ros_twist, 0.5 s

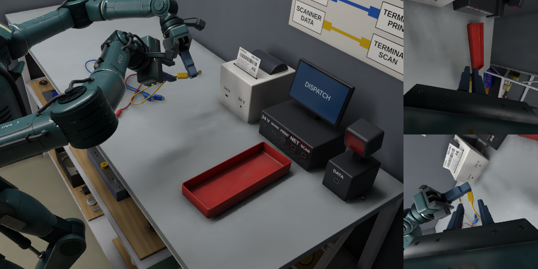R 516 122 220, 61 52 -60, -1 -75 -66, 33. L 582 158 190, 28 -71 -65, -1 -68 74, 7. Base. Camera 409 -850 754, 16 78 -61, 98 -18 3

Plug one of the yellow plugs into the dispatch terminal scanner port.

right_twist: {linear: {x: 0.012, y: 0.012, z: -0.013}, angular: {x: 0.00, y: 0.00, z: 0.00}}
right_gripper: {position: 0.033}
left_twist: {linear: {x: -0.001, y: -0.001, z: 0.001}, angular: {x: -0.02, y: 0.01, z: 0.00}}
left_gripper: {position: 0.000}
cmd_vel: {linear: {x: 0.000, y: 0.000}, angular: {z: 0.000}}
